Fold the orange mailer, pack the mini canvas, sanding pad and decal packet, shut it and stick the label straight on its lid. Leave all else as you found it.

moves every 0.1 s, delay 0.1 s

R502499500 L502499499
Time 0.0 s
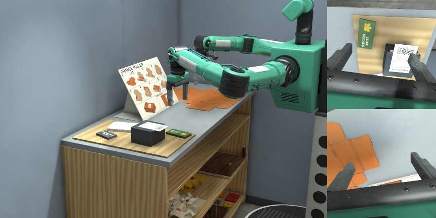C517 R556634817500600500441500419110e627590875 L520629709500600500441500419110e568588631

R501498500 L502498499
R501495500e499497499 L502495499e500492501
R502491500e499492499 L502491500e500488500
R502487501e499488499 L502487500e500484500
R502484501e499485499 L503483499e500481500
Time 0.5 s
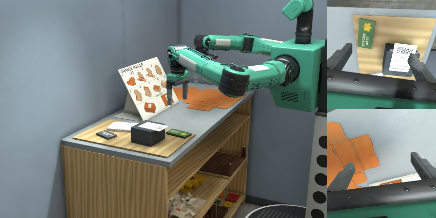C517 R556631817500600500441500419110e627587875 L519627709500600500441500419110e568584631

R502481500e499482499 L502479499e500477500
R501477500e499478498 L502477500e499474501
R501474500e499477498 L502474500e500471501
R502473500e499478498 L502473499e501471501
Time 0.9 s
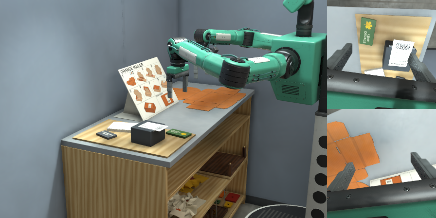C517 R556622817500600500441500419110e627577875 L520618709500600500441500419110e568575631

R502479500e499483499 L502479499e501476500
R502481500e499483499 L503481500e500478500
R501478500e499479499 L502478500e500475501
R501480500e499481499 L502480499e500477501
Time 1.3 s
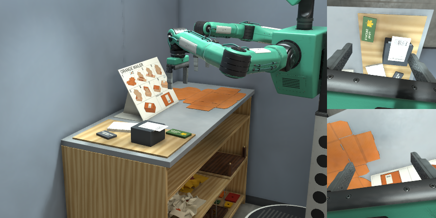C517 R556612817500600500441500419110e627568875 L520608709500600500441500419110e569565631

R502481500e499483499 L502480499e500478500
R502479500e499481499 L502479500e500476501
R502480501e499482499 L502481500e500478501
R502483501e499485499 L503483499e500481500
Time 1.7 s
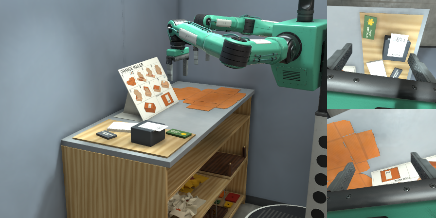C517 R556603817500600500441500419110e627560875 L519599709500600500441500419110e569557631

R501481500e499483499 L502480499e500478500
R501478500e499479498 L502477500e499474501
R502478500e499480499 L502479500e500475501
R502481500e499483499 L503481499e500478500
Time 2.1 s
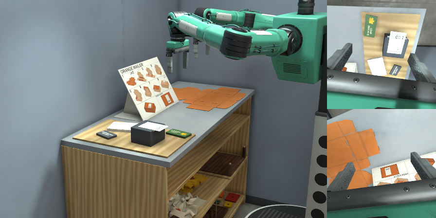C517 R555595817500600500441500419110e627551875 L519590709500600500441500419110e568548631

R502480500e499482499 L502480499e500478500
R502478500e499479499 L502478500e500475501
R502480500e499481499 L503480500e500477501
R502482501e499484499 L503481499e500479500
